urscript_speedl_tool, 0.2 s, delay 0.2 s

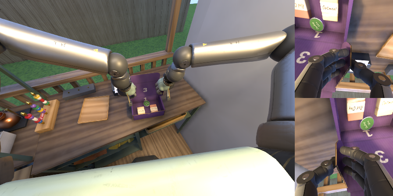R 91 482 429, -11 91 40, -99 -5 -16, 5, tips 0 -19 144, 23 2 145, 0 4 145, -23 5 145. L -114 480 389, -4 91 41, -97 5 -22, 3, tips 0 16 142, 23 0 143, 0 -4 144, -23 -13 144. Base. Head -7 53. Camera 657, 0 80 60, 100 0 0

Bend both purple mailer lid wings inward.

speedl(in_tool([-0.003, -0.020, -0.062, -0.10, -0.02, -0.40]), a=5) # right
rq_move(197) # right
set_thumb([0.000, -0.025, 0.001]) # right
set_index([0.000, 0.036, 0.002]) # right
set_middle([0.000, 0.026, 0.000]) # right
set_ring([0.000, 0.054, -0.002]) # right
speedl(in_tool([-0.004, 0.021, -0.061, 0.11, 0.00, 0.40]), a=5) # left
rq_move(235) # left
set_thumb([0.000, 0.005, 0.000]) # left
set_index([0.000, 0.000, 0.000]) # left
set_middle([0.000, 0.006, 0.000]) # left
set_ring([0.000, 0.000, 0.000]) # left
set_base([0.000, 0.000, 0.00])
set_head([0.00, 0.00])
